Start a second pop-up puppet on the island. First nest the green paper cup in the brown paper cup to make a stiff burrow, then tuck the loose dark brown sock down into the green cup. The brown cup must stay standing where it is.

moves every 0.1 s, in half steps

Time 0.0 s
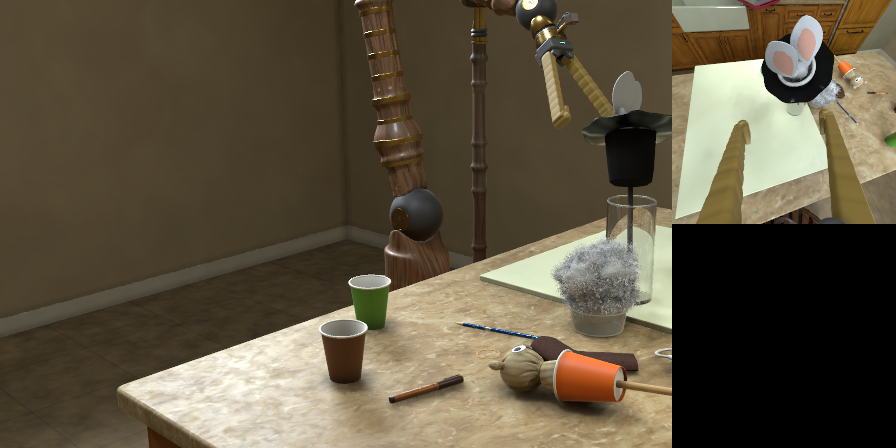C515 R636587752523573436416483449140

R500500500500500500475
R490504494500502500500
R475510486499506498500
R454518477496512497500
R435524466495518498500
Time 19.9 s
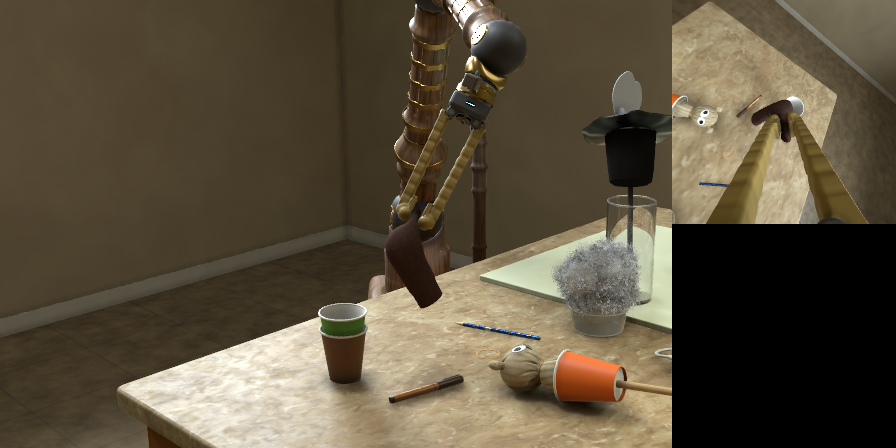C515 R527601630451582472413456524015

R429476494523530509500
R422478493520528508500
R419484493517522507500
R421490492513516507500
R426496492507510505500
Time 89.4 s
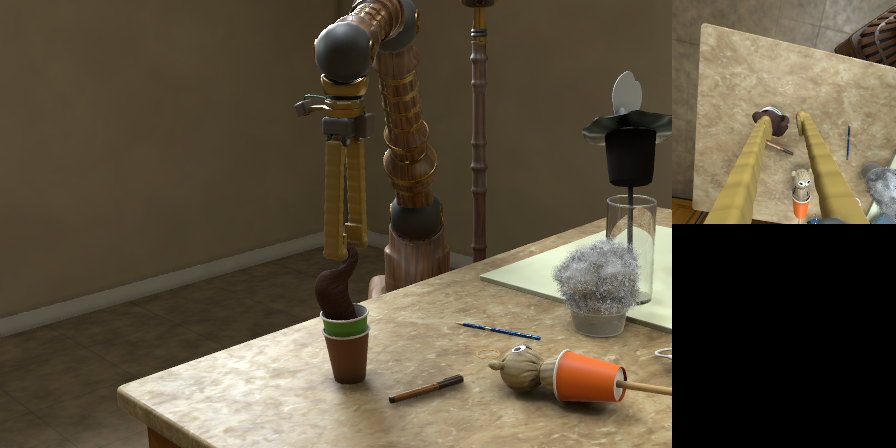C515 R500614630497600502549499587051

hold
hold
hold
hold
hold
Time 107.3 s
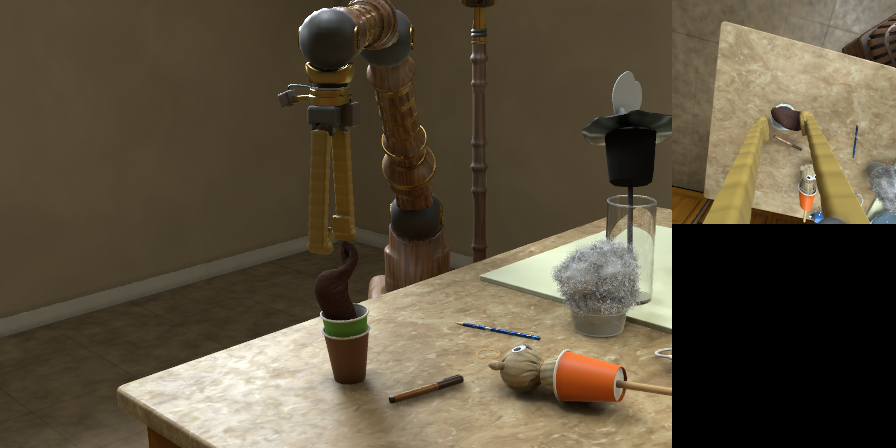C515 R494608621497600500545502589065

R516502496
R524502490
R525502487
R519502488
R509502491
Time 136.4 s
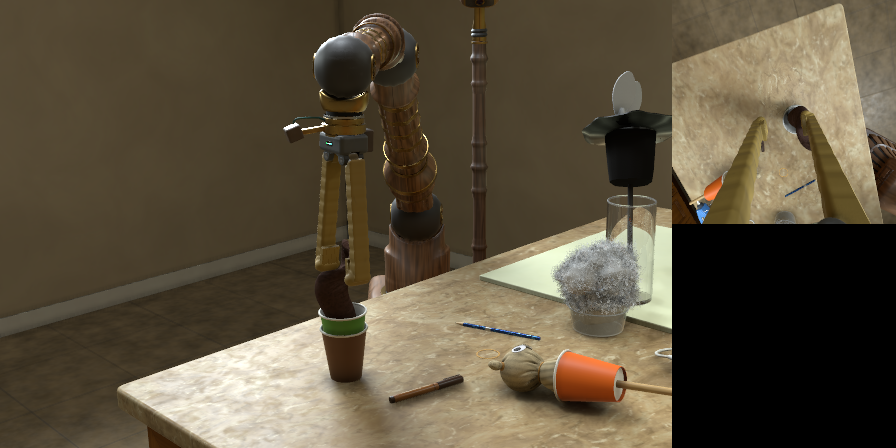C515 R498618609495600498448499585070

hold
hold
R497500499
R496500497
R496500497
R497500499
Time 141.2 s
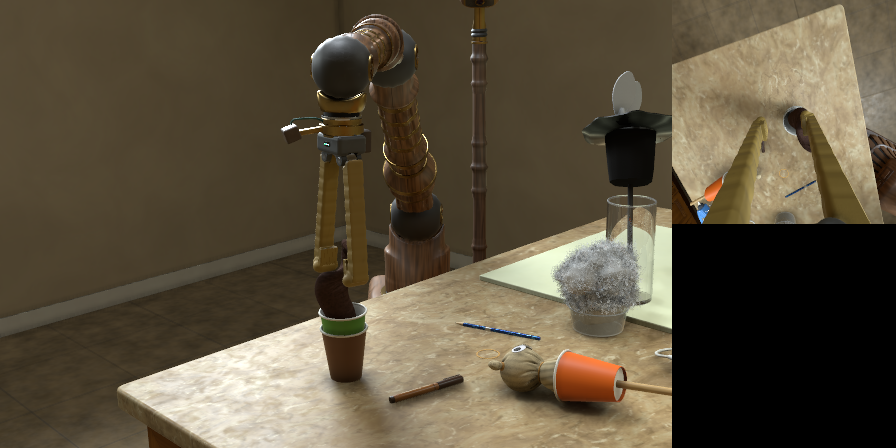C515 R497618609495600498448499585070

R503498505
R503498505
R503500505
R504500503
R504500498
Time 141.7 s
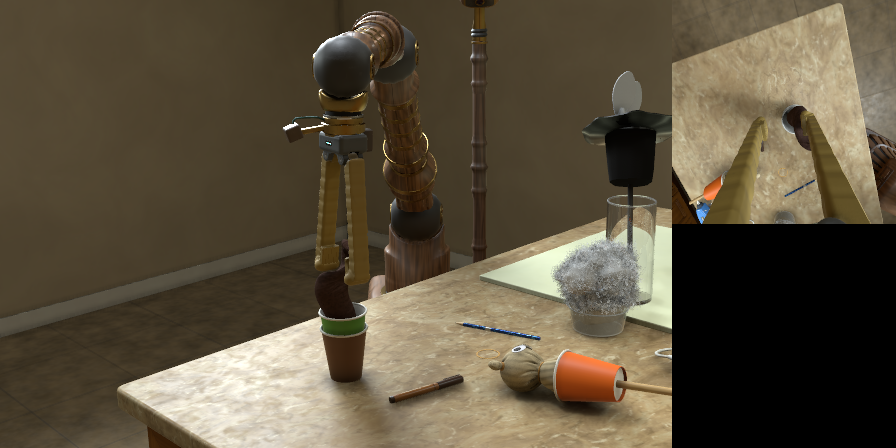C515 R498618610495600498448499585070

R502500495
R499500494
hold
hold
hold
R497500499
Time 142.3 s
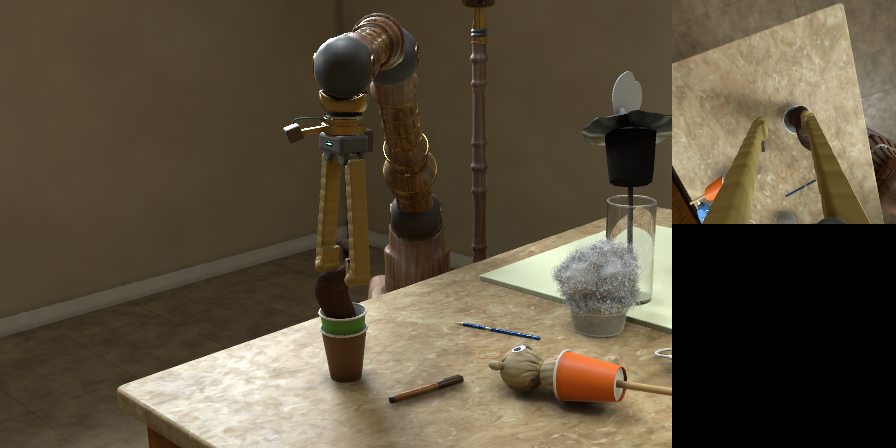C515 R498618609495600498448499585070

R496502497
R496502497
R497502499
R498502501
R500500504
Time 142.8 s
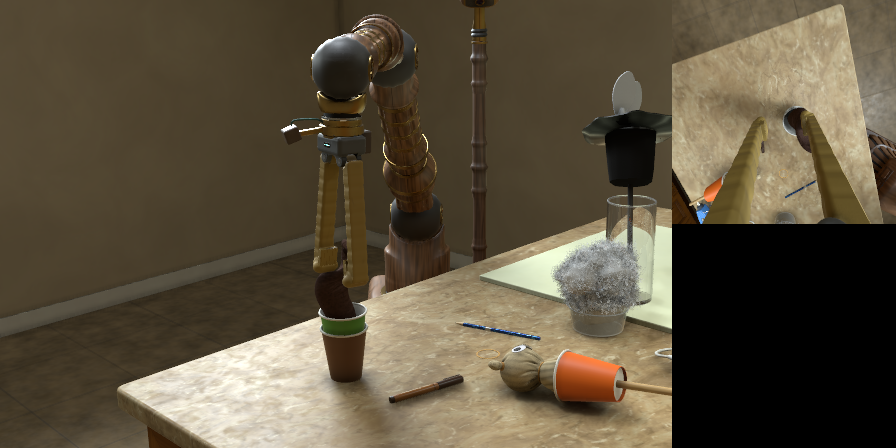C515 R497618609495600498448499585070

R503502505
R504502507
hold
R503502501
R503502496
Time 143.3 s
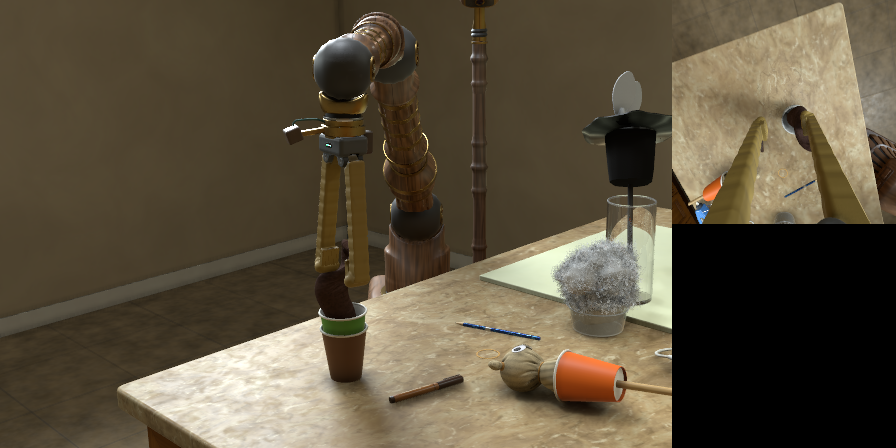C515 R498619610495600498448499585070

R502502495
R501504493
R500504491
R501504493
R503502496
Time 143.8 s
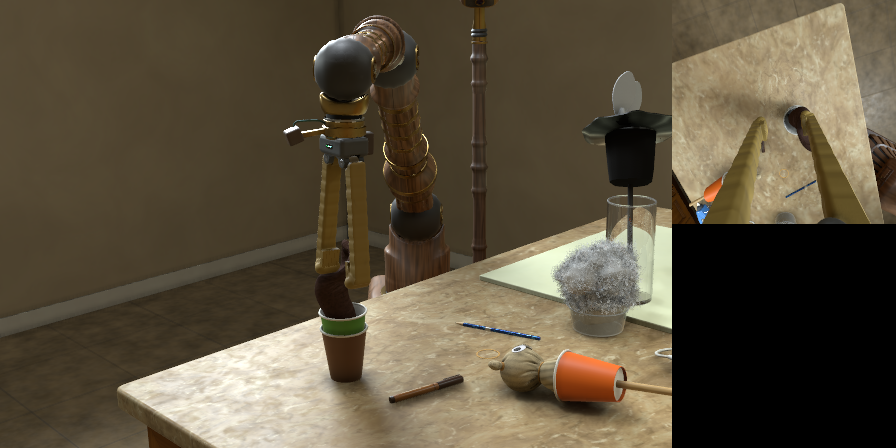C515 R498619609495600498448499585070

R504502498
R503502501
R504502503
R503502505
R503502505
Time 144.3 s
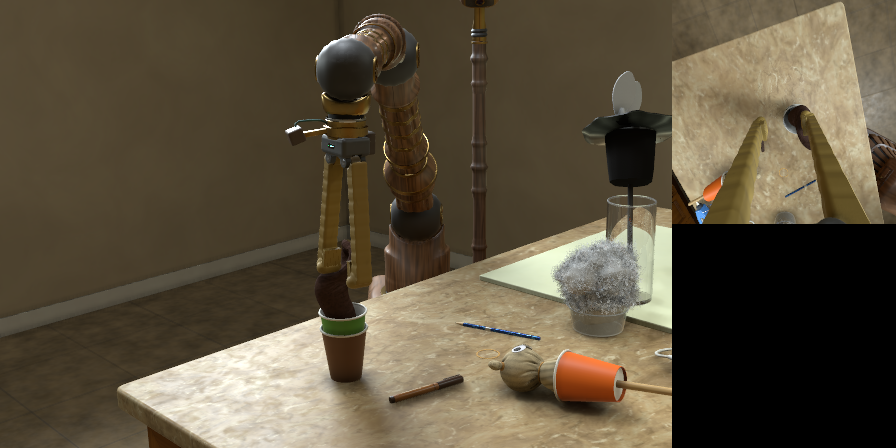C515 R499619610495600498448499585070

hold
R497502499
R495500498
R495500498
hold
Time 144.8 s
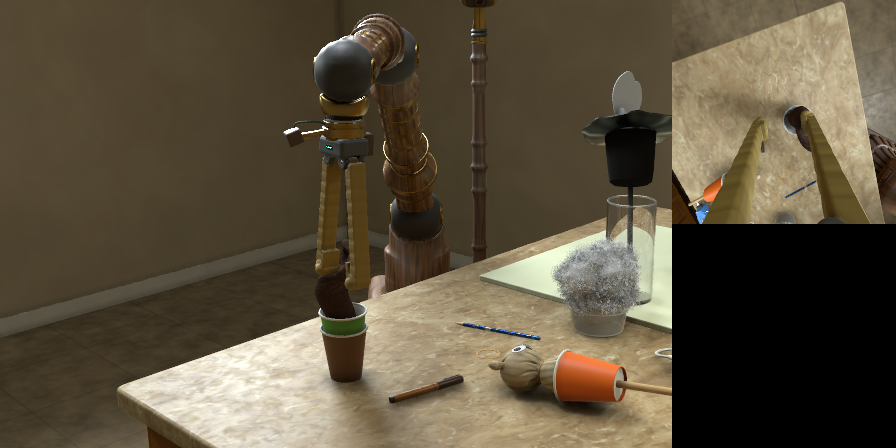C515 R498619609495600498448499585070

hold
hold
R501500497
R502500495
R502502495
hold
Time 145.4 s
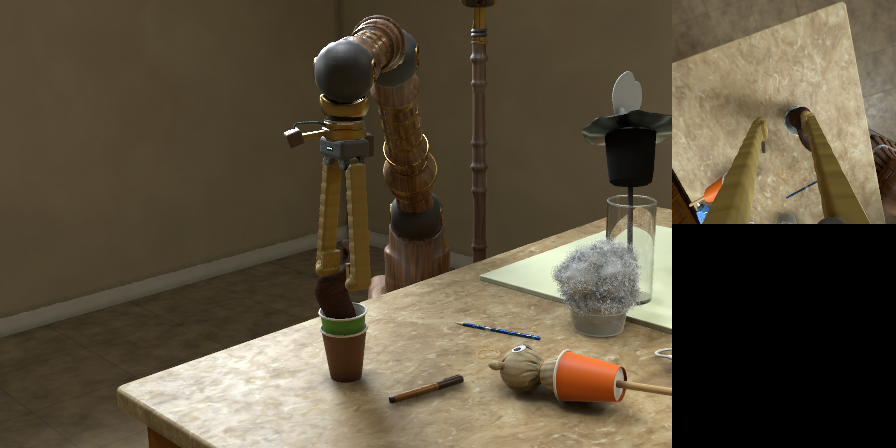C515 R498620609495600498448499585070

hold
R504500503
R505500504
R504500507
R501502506
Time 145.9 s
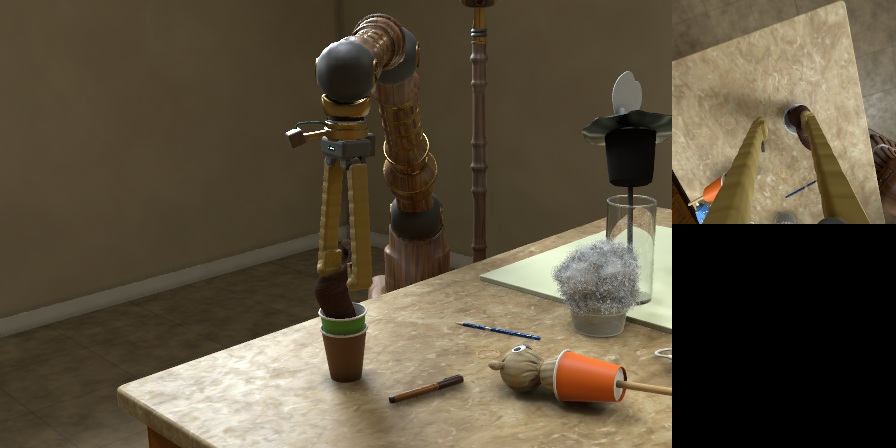C515 R499620609495600498448499585070

R499500503
R497500499
R495500498
R494502497
R493500495
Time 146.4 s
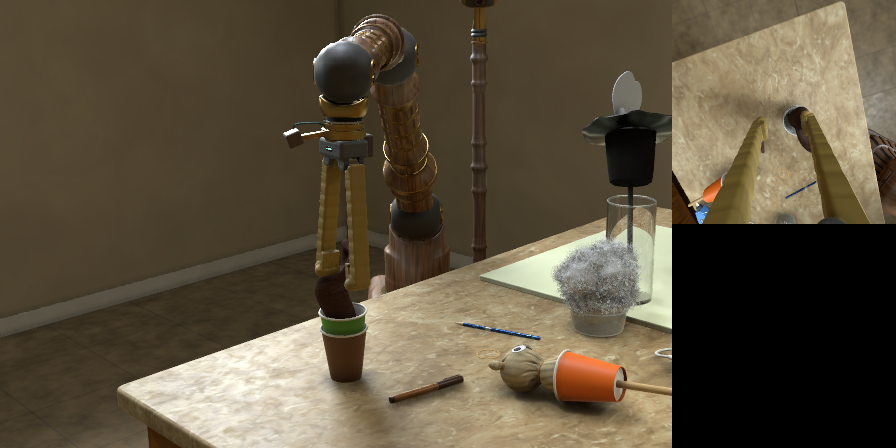C515 R498620609495600498448499585070

hold
R496500500
R499502503
R500502504
R501500506
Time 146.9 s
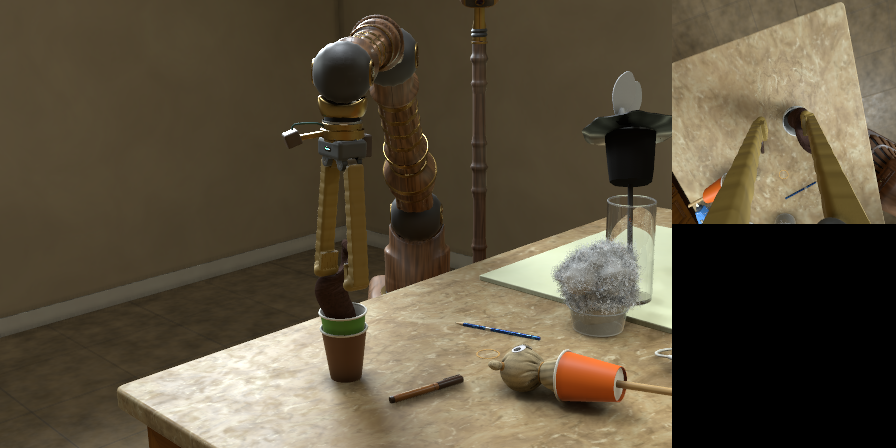C515 R497620609495600498448499585070

R501500506
R503500505
R503500501
R503502496
R502502495
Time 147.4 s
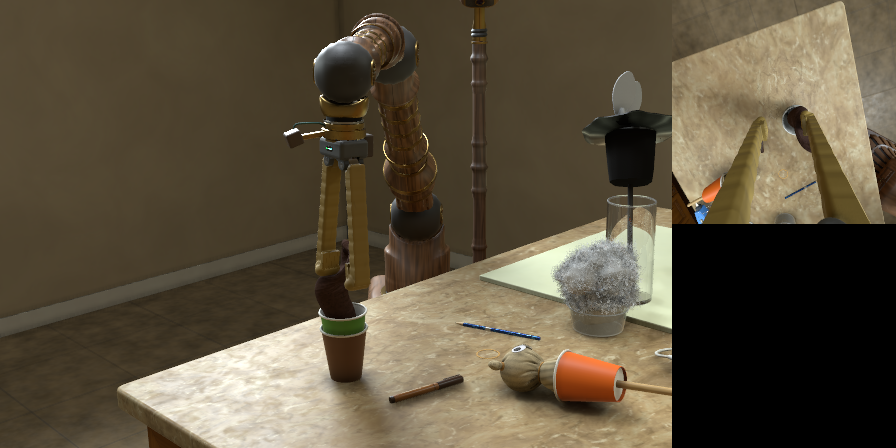C515 R498620610495600498448499585070

R500500496
hold
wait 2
R499502498
R499502494
R501502493
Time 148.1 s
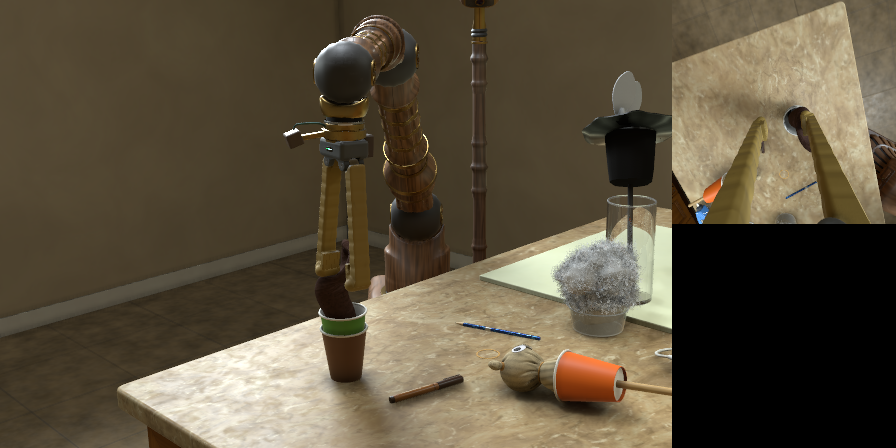C515 R498620609495600498448499585070

hold
R503504501
R504502503
R505502504
R503504505
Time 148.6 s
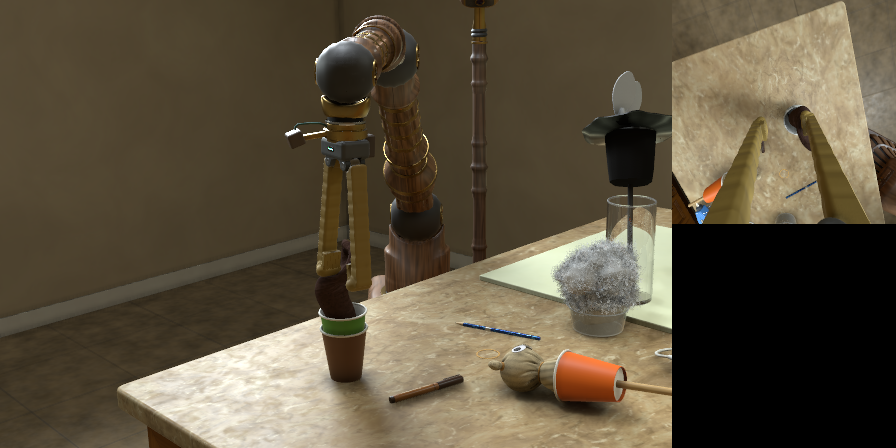C515 R499620609495600498448499585070

R502502504
R499502503
R498502501
R496502497
R493502495
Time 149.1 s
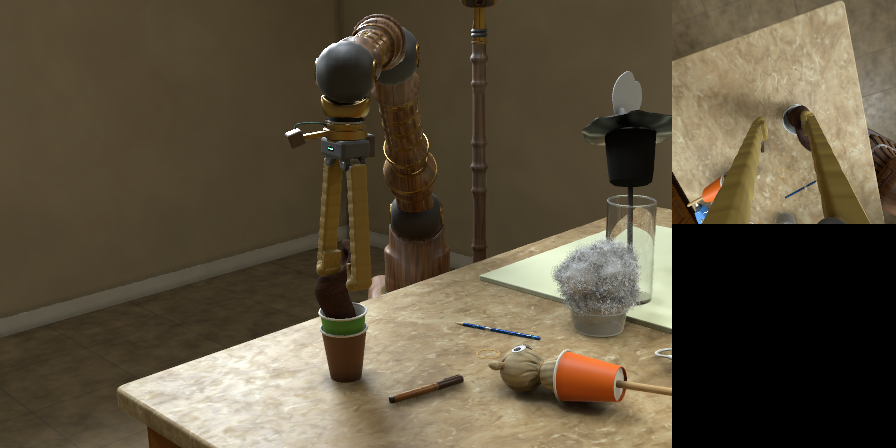C515 R498620610495600498448499585070

R493502495
R494504497
hold
R496502502
R498502505
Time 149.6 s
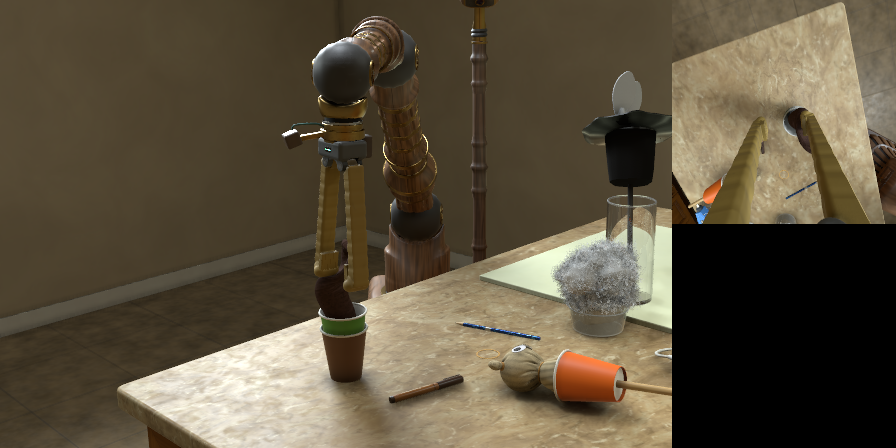C515 R497620609495600498448499585070

R501502506
R501502506
R502502504
R501502502499500498500
R502504499
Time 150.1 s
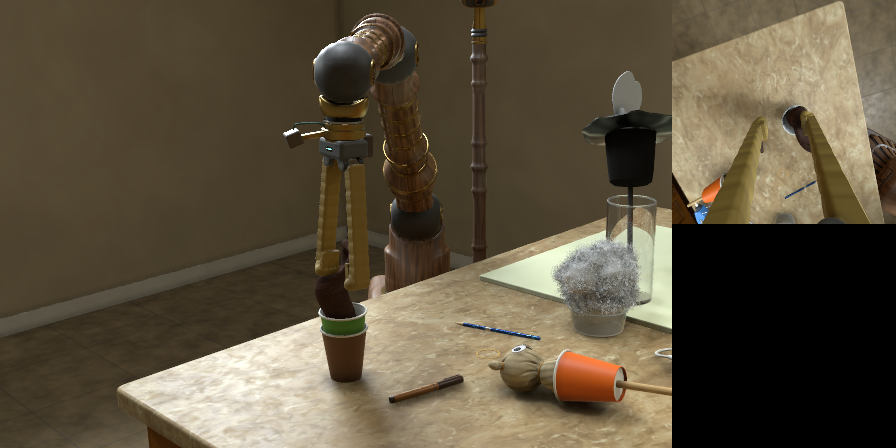C515 R498620610495600498448499585070

R500504496
R501502493
hold
hold
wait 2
R499502498
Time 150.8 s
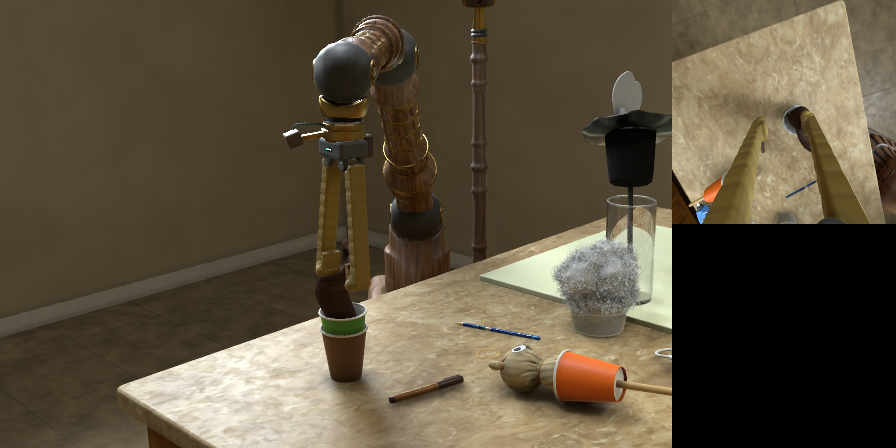C515 R498620609496600498448499585070

R499502494
hold
R501502497
R503504501
R505502504
